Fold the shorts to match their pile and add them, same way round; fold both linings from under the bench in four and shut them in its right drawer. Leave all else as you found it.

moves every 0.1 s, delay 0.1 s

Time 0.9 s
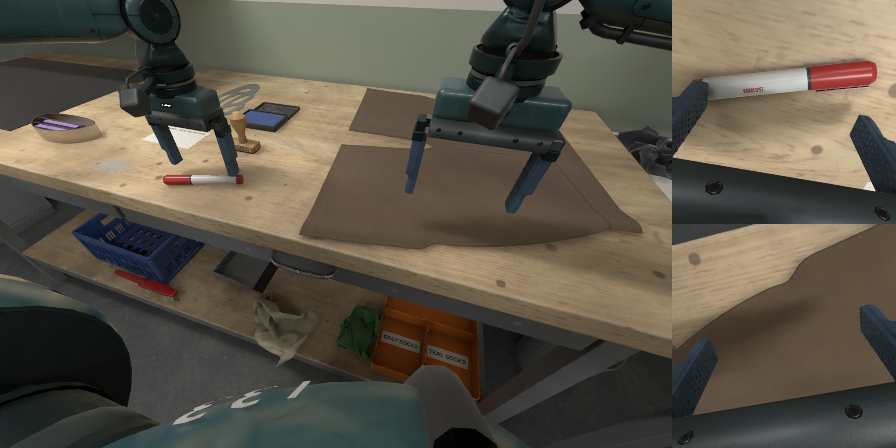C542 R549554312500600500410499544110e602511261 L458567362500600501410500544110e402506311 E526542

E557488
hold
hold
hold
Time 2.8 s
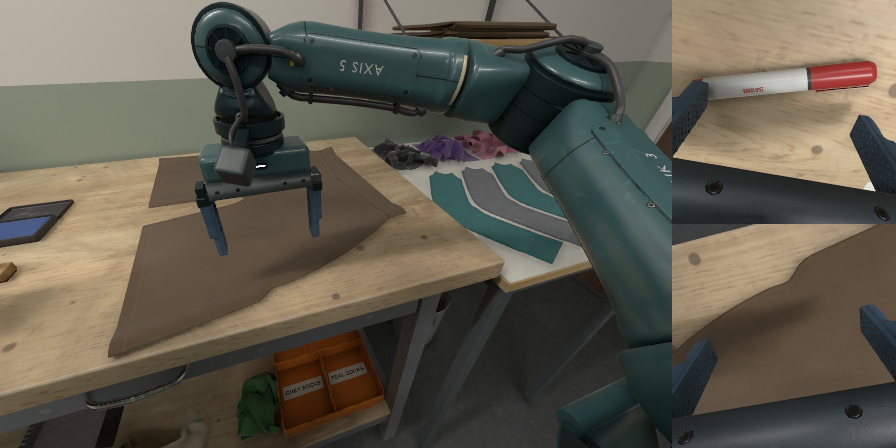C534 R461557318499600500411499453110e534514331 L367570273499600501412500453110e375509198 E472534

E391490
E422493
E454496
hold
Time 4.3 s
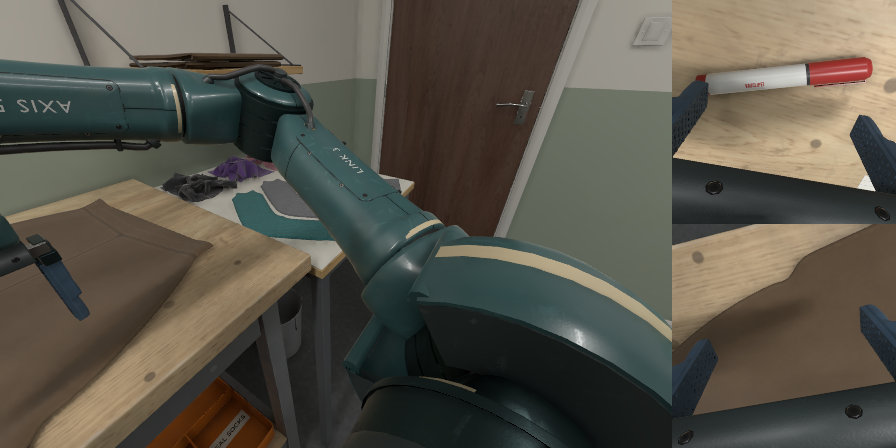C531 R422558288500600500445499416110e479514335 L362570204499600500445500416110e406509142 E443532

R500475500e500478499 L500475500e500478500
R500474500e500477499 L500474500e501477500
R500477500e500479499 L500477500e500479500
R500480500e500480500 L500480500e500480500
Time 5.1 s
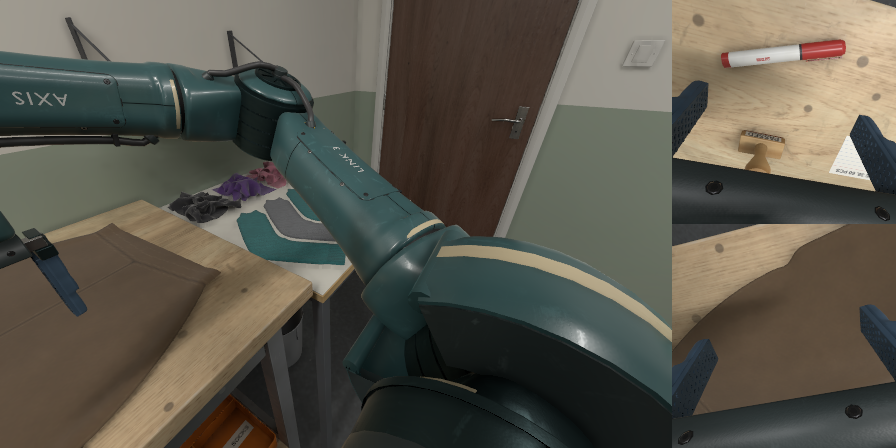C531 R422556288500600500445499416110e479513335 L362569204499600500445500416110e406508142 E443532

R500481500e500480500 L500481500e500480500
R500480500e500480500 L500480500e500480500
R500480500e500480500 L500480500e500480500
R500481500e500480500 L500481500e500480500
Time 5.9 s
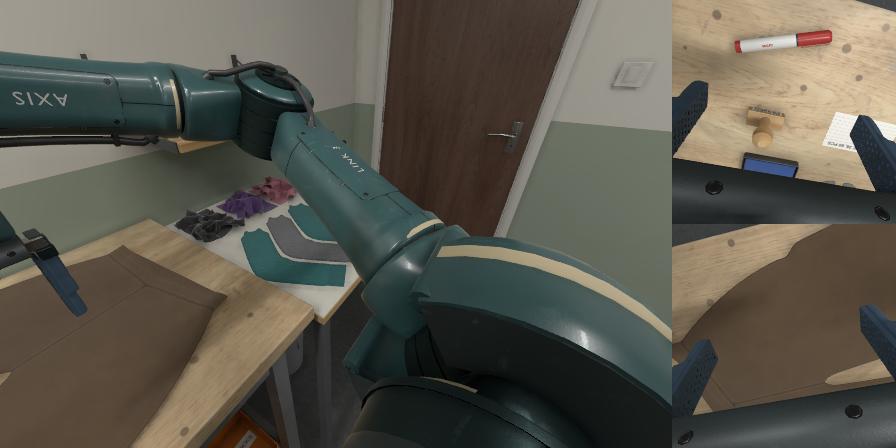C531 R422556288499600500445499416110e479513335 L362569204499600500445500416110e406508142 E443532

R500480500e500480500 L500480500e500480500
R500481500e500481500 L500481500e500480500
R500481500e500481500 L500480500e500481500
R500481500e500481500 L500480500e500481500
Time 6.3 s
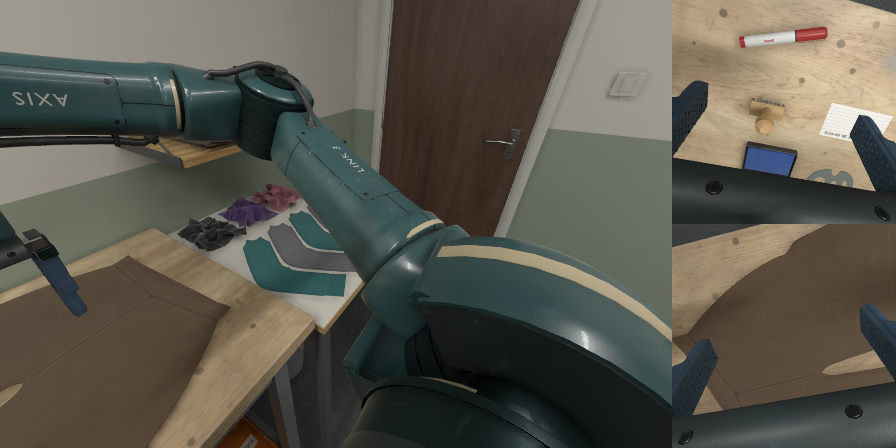C531 R422556288500600500445499416110e479513335 L362569204499600500445500416110e406508142 E443532

R500480500e500481500 L500481500e500481500
R500482500e500481500 L500483500e499481500
R500483500e500481501 L500483500e499481500
R500486500e500482501 L500485500e499481500
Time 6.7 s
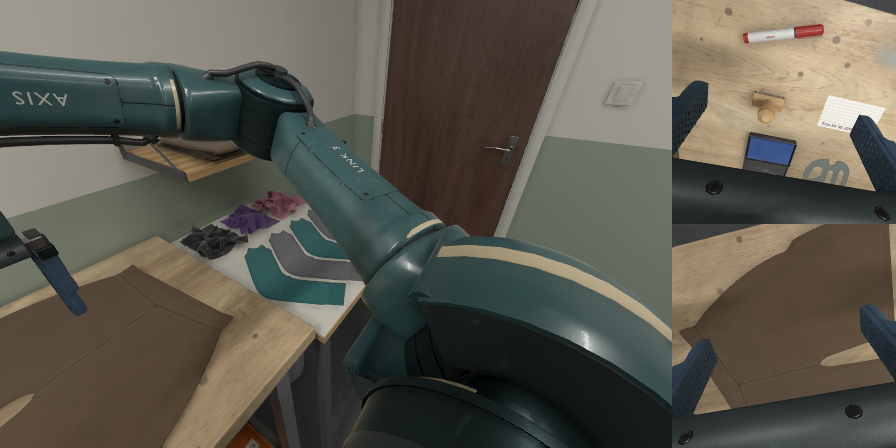C531 R422556288500600500445499416110e479513335 L362569204499600500445500416110e406509142 E443532

R500489500e500487501 L500489500e499486500
R500494500e500493500 L500495500e499493500
hold
hold
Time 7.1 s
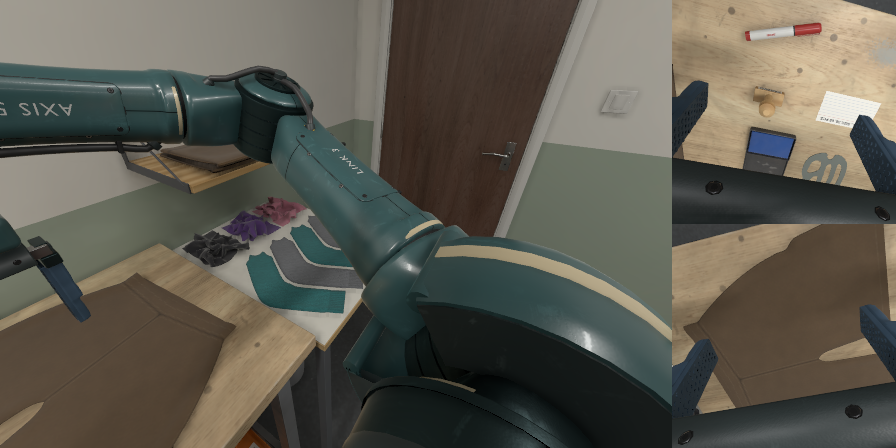C531 R422558288499600500445499416110e479515335 L362571204499600500445500416110e405510142 E443532

hold
hold
E509498
E532492
E560485
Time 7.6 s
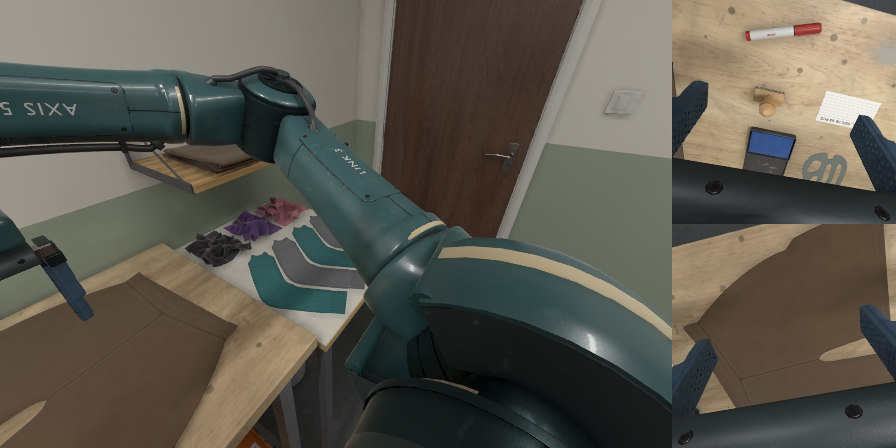C531 R425558291499600500442499419110e484515336 L361571209499600500442500418110e402510146 E445531

E580480
E579480
E557486
hold
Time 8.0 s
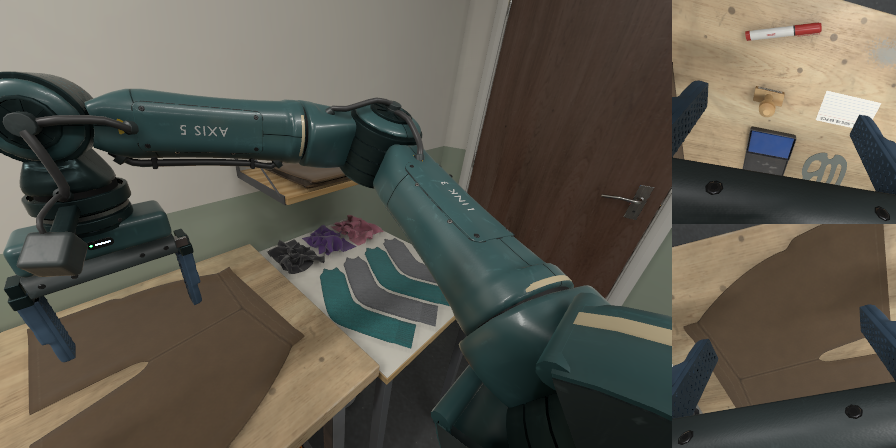C526 R448560310499600500419499441110e518517334 L362573253499600501419500441110e381512179 E463526

hold
hold
hold
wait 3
Re497510503
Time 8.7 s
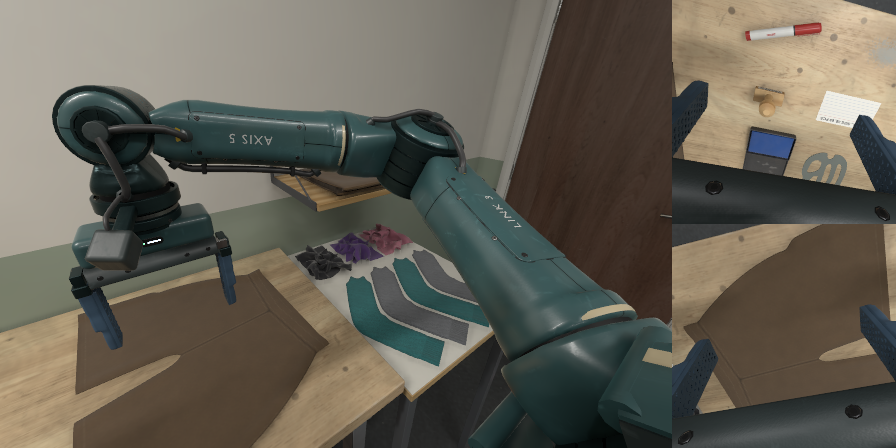C526 R452560312499600500417499444110e523517333 L363573258499600501417500444110e379512184 E466526

Re494522506
Re490528506
Re490529505
R499500499e489527503
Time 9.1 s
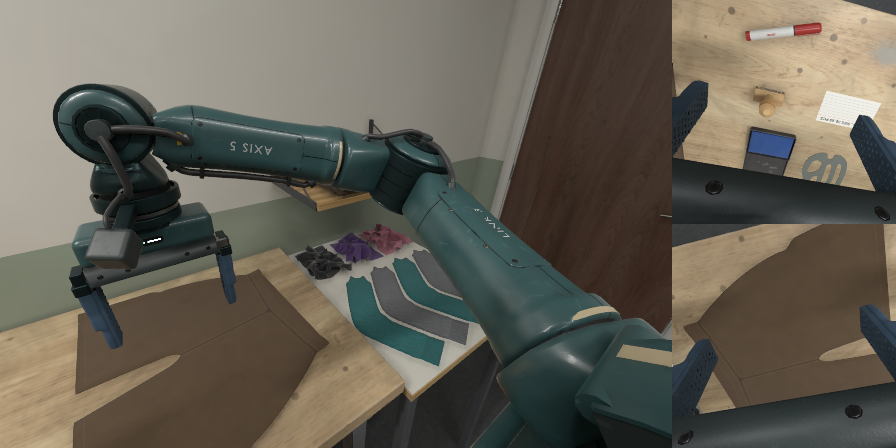C526 R452560312499600500417500444110e519528336 L363573258499600501417500444110e379512184 E466526

Re487527501
Re489524500
hold
hold
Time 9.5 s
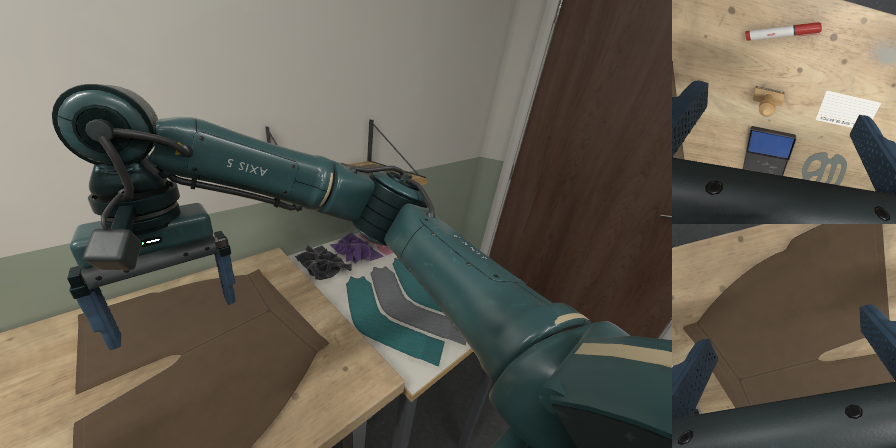C526 R452560312499600500417500444110e515537336 L363573258499600501417500444110e379512184 E466526

hold
hold
hold
R513514509e521498507
R526528519e542494512
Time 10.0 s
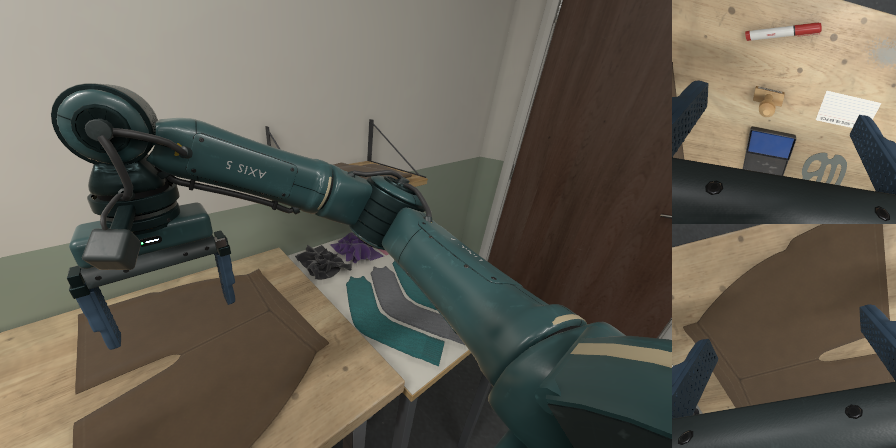C526 R452561313499600500417500444110e519537337 L363573258499600501417500444110e379512184 E466526

R533534523e549493511
R532533522e546494507
R531533522e543503505
R530532522e538512503
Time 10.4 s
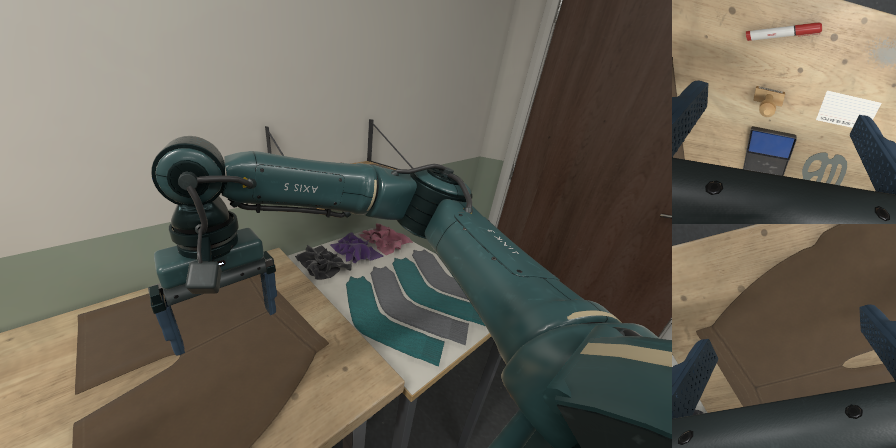C526 R466575322499600500417500444110e539535341 L363573258499600501417500444110e379512184 E466526

R531532522
R531532522
R530533522500499499500
R530533522
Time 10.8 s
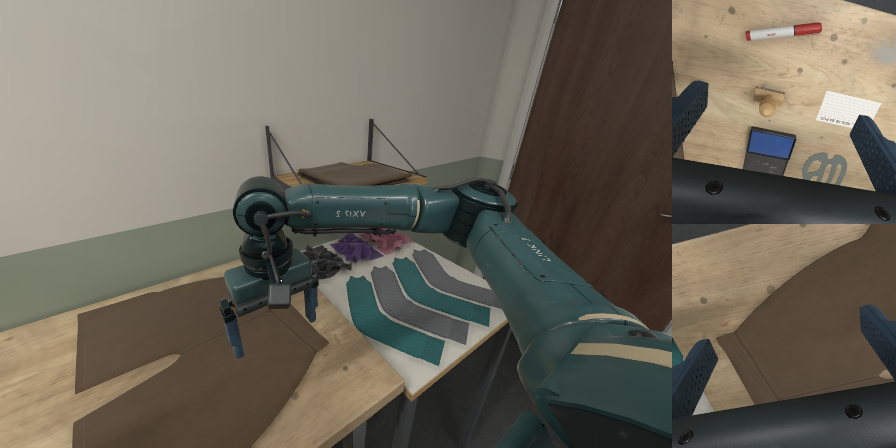C526 R479589332499600500417499444110e554543340 L363573258499600501417500444110e379512184 E466526

R531533521
R531533522500500500500
R531533522
R531533522
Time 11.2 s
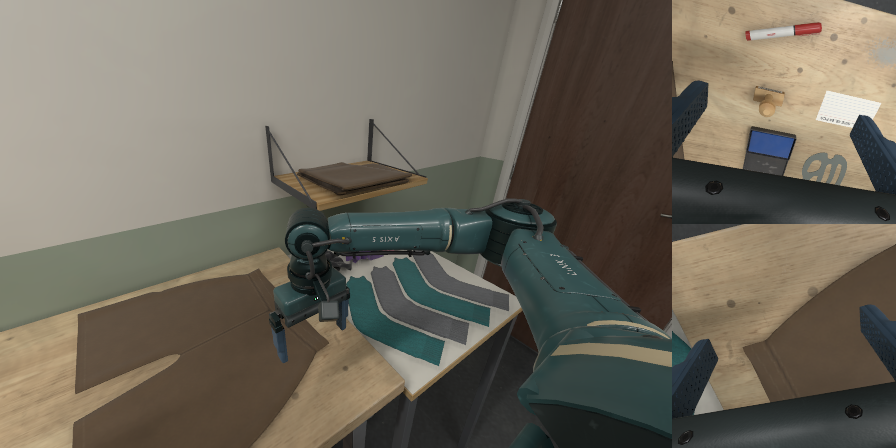C526 R492604341500600500417500444110e568549337 L363573258499600501417500444110e379512184 E466526

R530533522
R528530520
R518519512
R506506504
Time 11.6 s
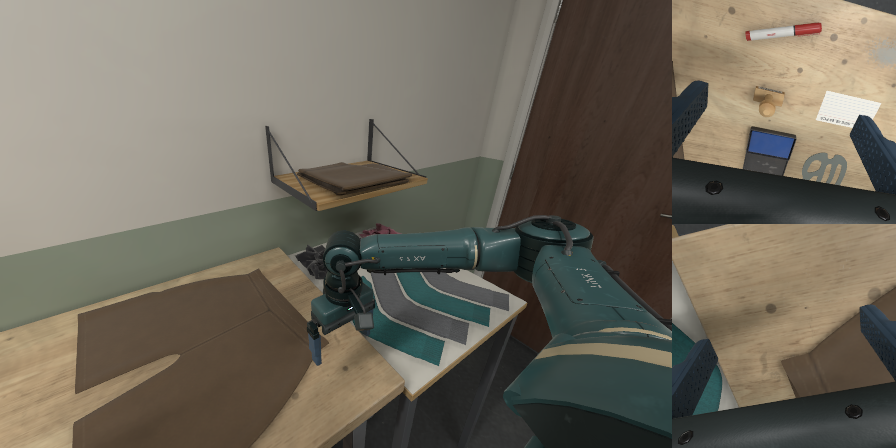C526 R505617350500600500417500444110e577552333 L363573258499600501417500444110e379512184 E466526

hold
hold
hold
hold
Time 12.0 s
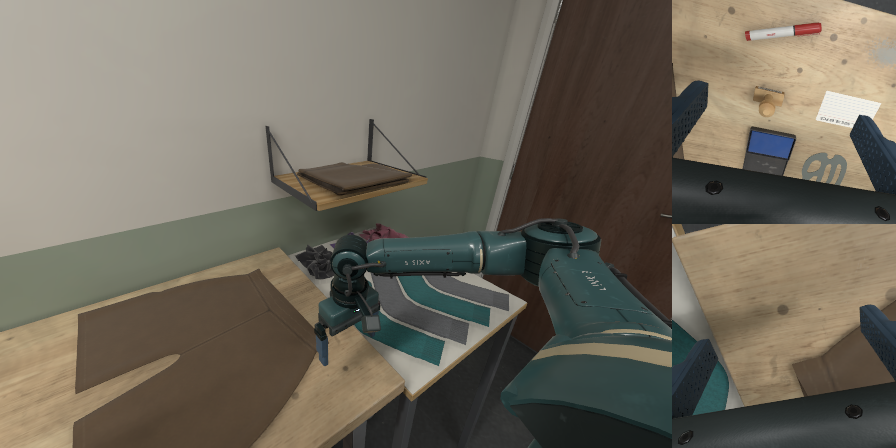C526 R505618350500600500417500444110e577552333 L363573258499600501417500444110e379512184 E466526

E509505
E532521
E565543
E594563
E607572
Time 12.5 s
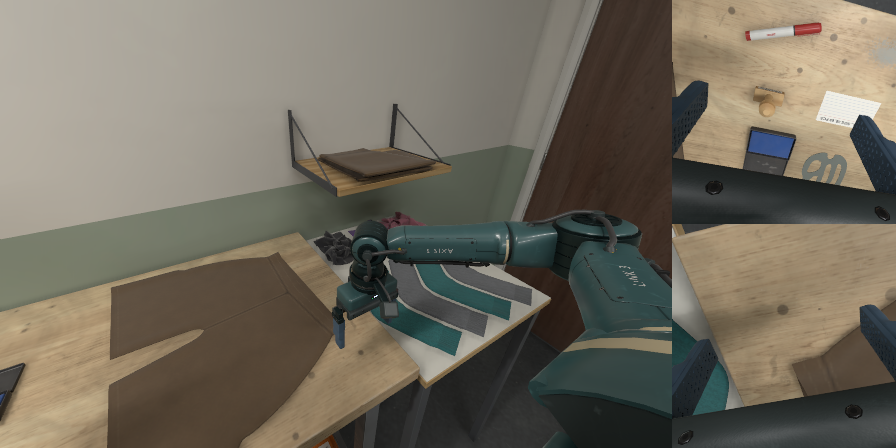C532 R525615348500600500409500458110e593550320 L370570280499600501409500458110e374510205 E475532

E601567
E574549
hold
hold
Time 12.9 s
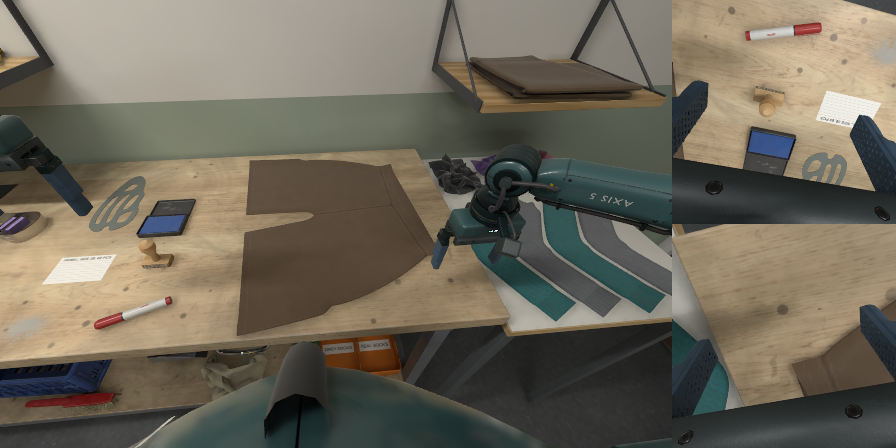C547 R570609331500600500400500497110e621544278 L400565329500600501400500497110e375504257 E498547

hold
hold
hold
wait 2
R499502505500507500460 L510510497500507500460
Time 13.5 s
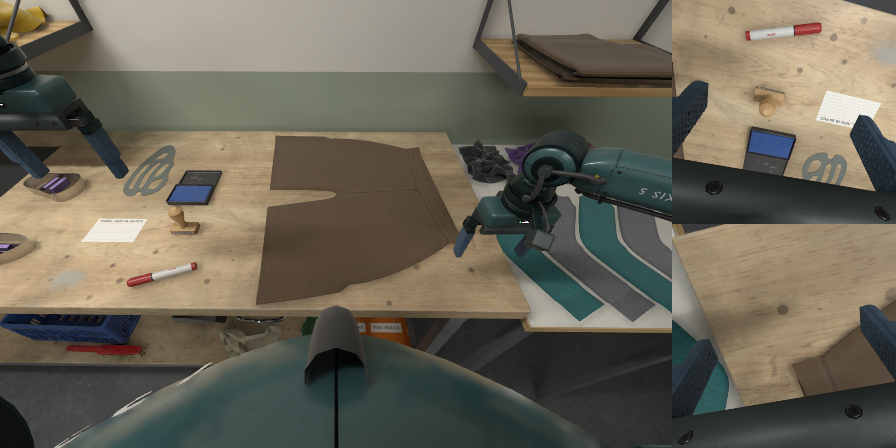C548 R573609328500600500400500500110e623544274 L404564333500600501400500501110e376504262 E500549

R498504510500515500460 L520519495500514500460
R498505512500518500460 L524523495500517500460
R498505512500519500460 L525523495500518500460
R498505511500519500500 L525523494500518500467
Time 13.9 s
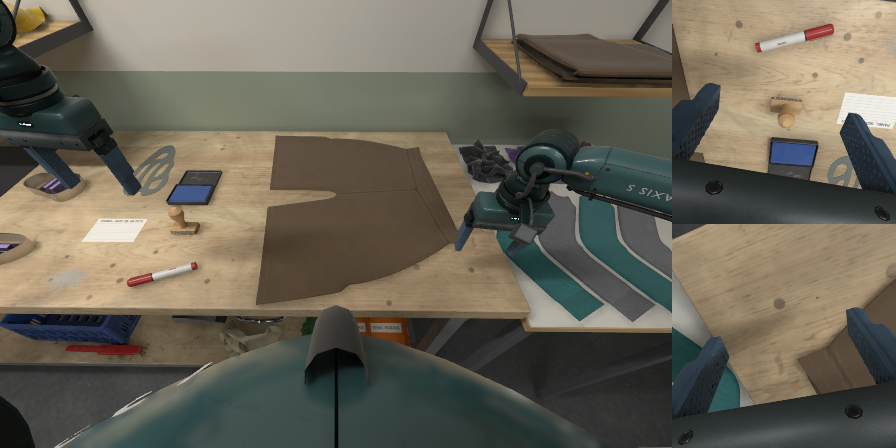C548 R573610332500600500402500518087e621545276 L411571331500600501401500517089e376504264 E500549

R498505511500518500500 L524523494500517500500
R498505511500518500500 L524523494500517500500
R498504511500518500500 L524523494500517499500
R498504512501518500500 L524523494500517499500
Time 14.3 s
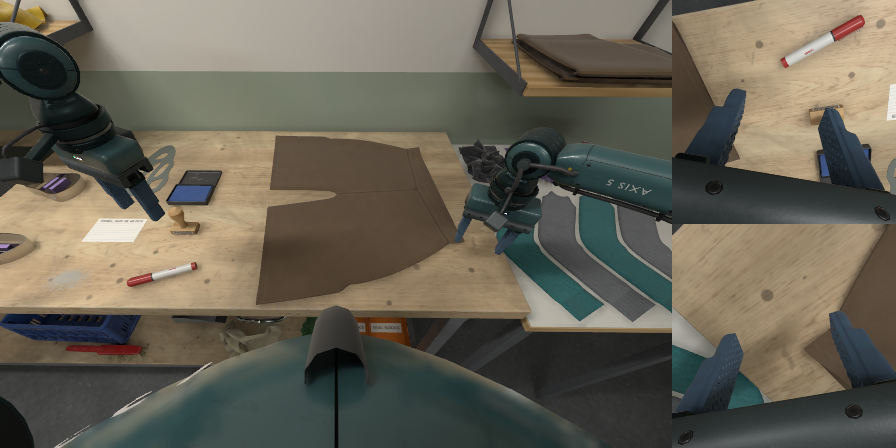C548 R572613337500600499412500548059e618547281 L423582328499600501411499546056e380505271 E500549

R498505512501518499500 L524523494500517500500
R498505511500518499500 L524522495500516500500
R498505511500518500500 L524523495500517500500
R498505511500518500500 L524523494500517500500
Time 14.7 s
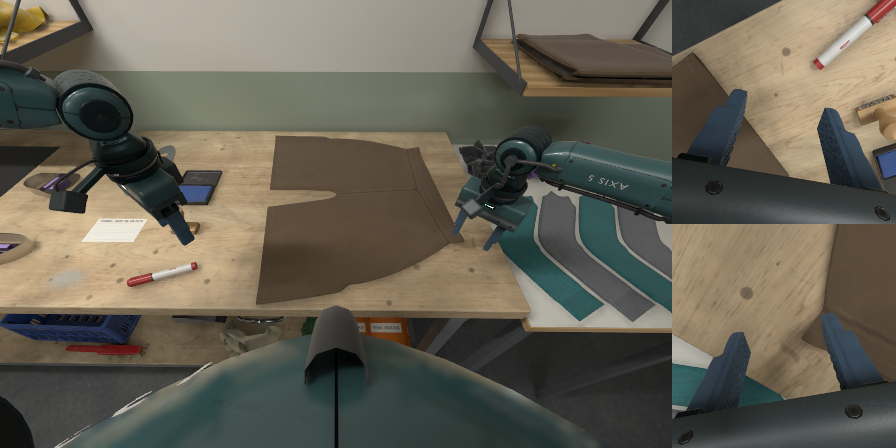C548 R571615342500600500429500570056e615548284 L434592325500600500425500567056e385506279 E500549

R498505511500518500500 L524523494500517499500
R498504511500518500500 L524522495500517499500
R498504511501518500500 L524523494500517500500
R498505511501519500500 L524523494500516500500
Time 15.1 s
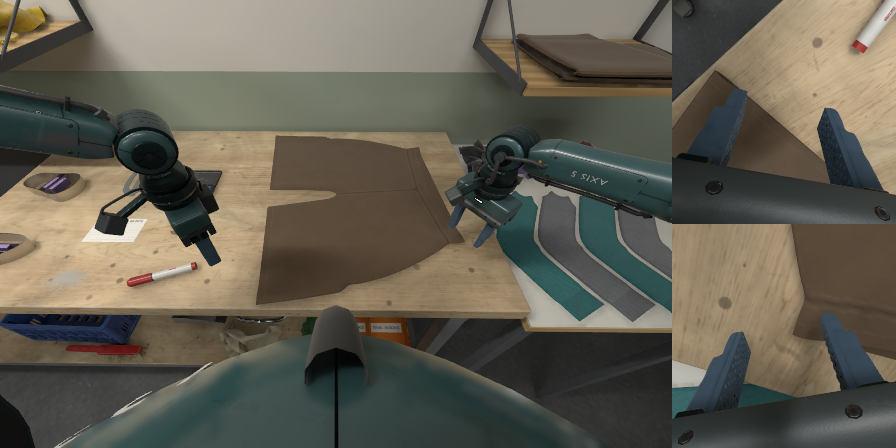C548 R570617346500600499448501585056e613549287 L443601323500600500443500582056e390507286 E500549

R498505511500519500500 L523523494500517500500
R498505511500518500500 L523522495500517500500
R498505511500518499500 L522521495500516499500e516514518
R498505512500518499500 L514513496501510499500e508511510
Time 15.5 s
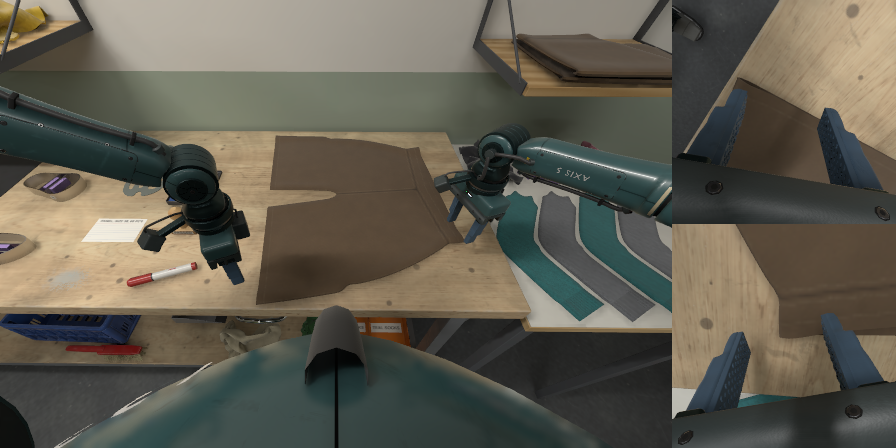C548 R569619352500600500477500597056e608551291 L454613320499600500468500595056e400513298 E500549

R498504511500517500500 L505505498
R498502506501510500500
R499500502501503500500
hold
